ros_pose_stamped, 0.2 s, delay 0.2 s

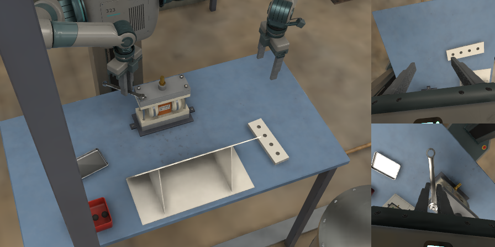R 430 -105 1079, 3 -3 -100, -53 85 -4, 18. L 540 395 1120, 0 0 -100, 100 -3 0, 98. Base. Camera 1532 -393 2420, -53 26 -81, 39 92 3
right_pose: {position: {x: 0.4303, y: -0.1048, z: 1.0790}, orientation: {x: -0.278, y: 0.961, z: -0.017, w: 0.008}}
right_gripper: {position: 0.0178}
left_pose: {position: {x: 0.5395, y: 0.3953, z: 1.1197}, orientation: {x: -0.719, y: -0.695, z: 0.001, w: 0.002}}
left_gripper: {position: 0.0978}
base: {forward: 0.0000, left: 0.0000, turn_left: 0.000}

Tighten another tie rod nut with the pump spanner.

right_pose: {position: {x: 0.4306, y: -0.1093, z: 1.0797}, orientation: {x: -0.388, y: 0.922, z: -0.002, w: -0.002}}
right_gripper: {position: 0.0000}
left_pose: {position: {x: 0.5370, y: 0.3985, z: 1.1198}, orientation: {x: -0.719, y: -0.695, z: 0.002, w: 0.000}}
base: {forward: -0.0003, left: 0.0005, turn_left: 0.001}
